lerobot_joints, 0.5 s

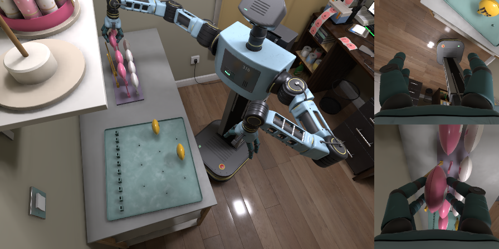R joints 124 101 -102 76 -102 95 1, 351 -690 300, 23 -12 -97, -86 45 -25, 32, tips 19 -24 130, 19 25 131, -19 26 131, -19 -25 131. L joints 82 65 -59 131 -77 110 -23, 345 222 320, 0 0 -100, 0 -100 0, 112, tips 19 66 131, 19 -66 131, -19 -66 131, -19 66 131. Torso joints 729. Base. Camera 817 348 1157, -38 -35 -86, -72 70 3
{"right_j1.pos": 124.2, "right_j2.pos": 100.9, "right_j3.pos": -101.9, "right_j4.pos": 75.9, "right_j5.pos": -102.0, "right_j6.pos": 94.6, "right_j7.pos": 1.3, "right_grip.pos": 29, "right_thumb_x.pos": 19.1, "right_thumb_y.pos": -23.8, "right_thumb_z.pos": 130.4, "right_index_x.pos": 18.6, "right_index_y.pos": 24.7, "right_index_z.pos": 130.9, "right_middle_x.pos": -18.6, "right_middle_y.pos": 25.5, "right_middle_z.pos": 130.7, "right_ring_x.pos": -18.6, "right_ring_y.pos": -24.7, "right_ring_z.pos": 130.9, "left_j1.pos": 81.6, "left_j2.pos": 65.1, "left_j3.pos": -59.1, "left_j4.pos": 131.1, "left_j5.pos": -76.9, "left_j6.pos": 109.7, "left_j7.pos": -22.6, "left_grip.pos": 100, "left_thumb_x.pos": 18.6, "left_thumb_y.pos": 66.1, "left_thumb_z.pos": 131.0, "left_index_x.pos": 18.6, "left_index_y.pos": -66.1, "left_index_z.pos": 131.0, "left_middle_x.pos": -18.6, "left_middle_y.pos": -66.1, "left_middle_z.pos": 131.0, "left_ring_x.pos": -18.6, "left_ring_y.pos": 66.1, "left_ring_z.pos": 131.0, "t1.pos": 729.5, "forward.pos": 0.0, "left.pos": 0.0, "turn_left.pos": 0.0}

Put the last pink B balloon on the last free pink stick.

{"right_j1.pos": 123.7, "right_j2.pos": 103.6, "right_j3.pos": -101.4, "right_j4.pos": 78.7, "right_j5.pos": -102.4, "right_j6.pos": 94.5, "right_j7.pos": 1.5, "right_grip.pos": 15, "right_thumb_x.pos": 18.9, "right_thumb_y.pos": -16.9, "right_thumb_z.pos": 128.6, "right_index_x.pos": 18.6, "right_index_y.pos": 11.7, "right_index_z.pos": 127.0, "right_middle_x.pos": -18.6, "right_middle_y.pos": 12.8, "right_middle_z.pos": 127.6, "right_ring_x.pos": -18.6, "right_ring_y.pos": -12.4, "right_ring_z.pos": 127.2, "left_j1.pos": 81.6, "left_j2.pos": 65.1, "left_j3.pos": -59.1, "left_j4.pos": 131.1, "left_j5.pos": -76.9, "left_j6.pos": 109.7, "left_j7.pos": -22.7, "left_grip.pos": 100, "left_thumb_x.pos": 18.6, "left_thumb_y.pos": 66.1, "left_thumb_z.pos": 131.0, "left_index_x.pos": 18.6, "left_index_y.pos": -66.1, "left_index_z.pos": 131.0, "left_middle_x.pos": -18.6, "left_middle_y.pos": -66.1, "left_middle_z.pos": 131.0, "left_ring_x.pos": -18.6, "left_ring_y.pos": 66.1, "left_ring_z.pos": 131.0, "t1.pos": 729.5, "forward.pos": 0.0, "left.pos": 0.1, "turn_left.pos": 0.0}
